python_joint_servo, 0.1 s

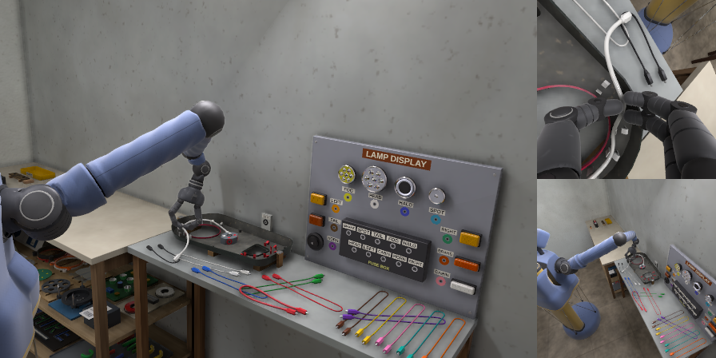R joints -37 124 12 92 -65 49 20, 625 -622 67, -24 34 -91, 5 94 34, 0, tips 0 -17 160, 15 4 161, -15 6 160. Torso joints 594. Base. Camera -1272 -596 832, 94 -19 -28, -19 -98 4
arm.servo_j([-0.651, 2.162, 0.212, 1.606, -1.142, 0.852, 0.357])
arm.gripper.move(0.000)
arm.move_thumb(0.000, -0.017, 0.160)
arm.move_index(0.015, 0.004, 0.161)
arm.move_middle(-0.015, 0.006, 0.160)
torso.move(0.594)
base.move(0.000, 0.000, 0.000)

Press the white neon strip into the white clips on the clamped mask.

arm.servo_j([-0.646, 2.154, 0.224, 1.620, -1.141, 0.845, 0.389])
arm.gripper.move(0.001)
arm.move_thumb(0.000, -0.012, 0.157)
arm.move_index(0.015, 0.001, 0.159)
arm.move_middle(-0.015, 0.004, 0.159)
